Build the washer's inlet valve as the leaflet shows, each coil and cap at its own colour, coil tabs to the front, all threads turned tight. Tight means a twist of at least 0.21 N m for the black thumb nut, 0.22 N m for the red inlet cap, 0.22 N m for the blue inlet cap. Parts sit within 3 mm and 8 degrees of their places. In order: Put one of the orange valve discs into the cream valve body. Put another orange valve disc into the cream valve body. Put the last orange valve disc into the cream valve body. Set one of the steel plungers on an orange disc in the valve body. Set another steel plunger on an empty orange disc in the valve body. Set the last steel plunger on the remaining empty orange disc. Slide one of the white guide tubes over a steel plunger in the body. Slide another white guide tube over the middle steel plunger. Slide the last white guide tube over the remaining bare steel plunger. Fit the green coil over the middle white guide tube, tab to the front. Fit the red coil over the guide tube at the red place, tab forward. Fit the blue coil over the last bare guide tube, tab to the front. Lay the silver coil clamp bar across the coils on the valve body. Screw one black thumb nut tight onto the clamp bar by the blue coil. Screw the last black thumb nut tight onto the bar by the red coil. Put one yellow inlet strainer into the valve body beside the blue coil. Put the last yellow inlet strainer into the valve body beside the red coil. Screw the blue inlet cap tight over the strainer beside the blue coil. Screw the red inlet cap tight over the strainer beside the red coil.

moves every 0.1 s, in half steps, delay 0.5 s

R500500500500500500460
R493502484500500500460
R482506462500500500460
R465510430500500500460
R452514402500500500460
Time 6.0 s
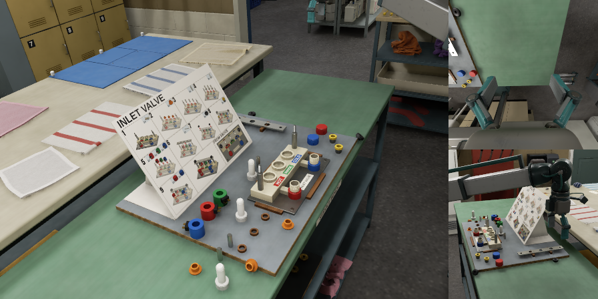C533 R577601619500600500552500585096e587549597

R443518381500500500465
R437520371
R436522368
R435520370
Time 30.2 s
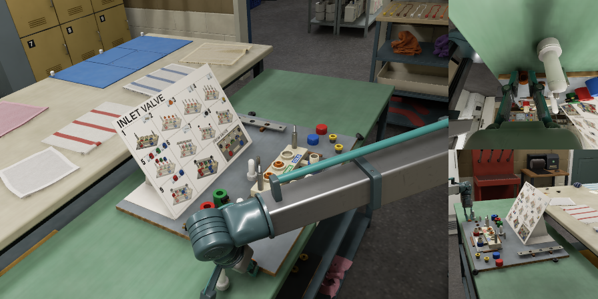C533 R497670392526588541415500553018e506617375

R537480562464594553500
R545488564469600563500
R548496561475604569500
R552504559488604571500
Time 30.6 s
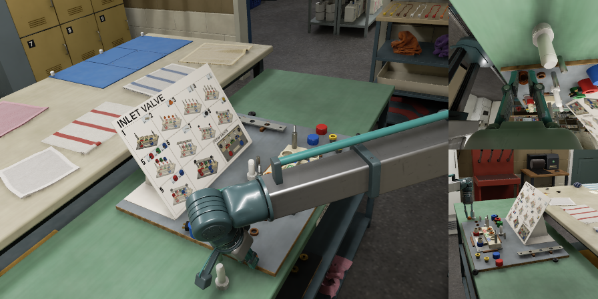C533 R497663394525591532422500563018e507609381

R552508554497604571500
R550514546508598568500
R545516539514588561500
R536520527515570547500
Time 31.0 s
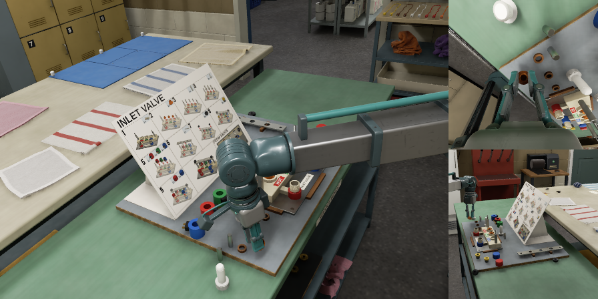C533 R503660403507600504462499592018e524602403

R524520518514550533500
R515522511508530518500
R506520506
R502516501
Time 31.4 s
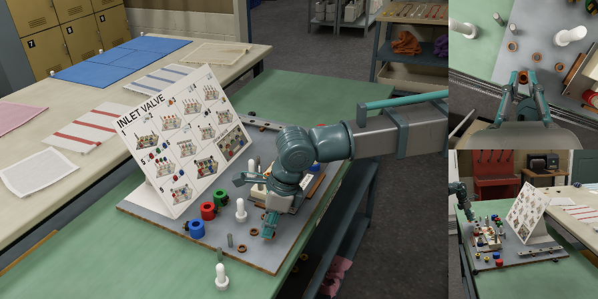C533 R511661412470595507520499598018e553605410

R500512500
R500510500
hold
R500504500
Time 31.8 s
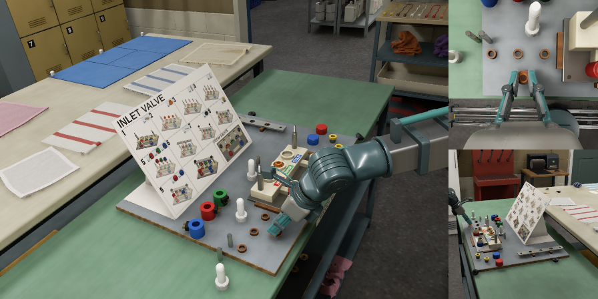C533 R516664416455585527551500586018e566612404

hold
hold
R500500500500500500513
hold
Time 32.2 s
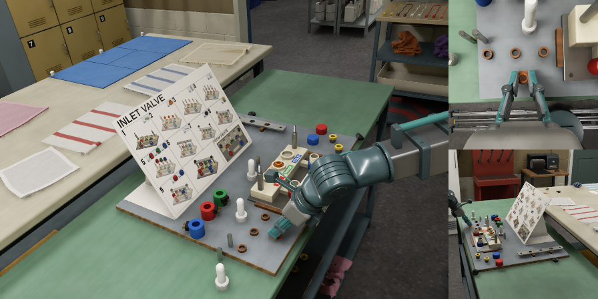C533 R516666416455585528553500585018e566614404

hold
hold
hold
hold
hold
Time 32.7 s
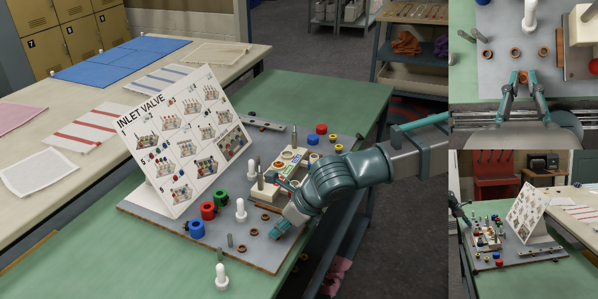C533 R516667416455585528553500585018e566615404

R500500500493500487500
R499498502485500473500
R496498503476500461500
R496498503471500454500
R496498500468500450500
R496500500468500450500
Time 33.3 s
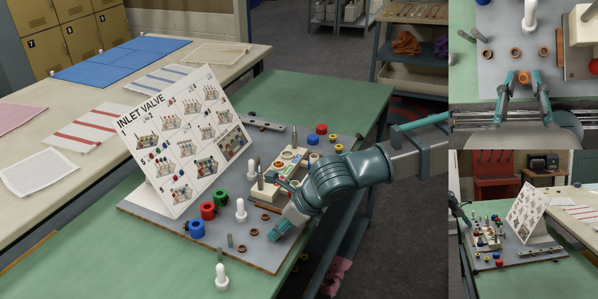C533 R516667416455585528553500585031e566614404

R496500500471500457500
R496502503478500465500
R499502502487500479500
R499500502492500489481
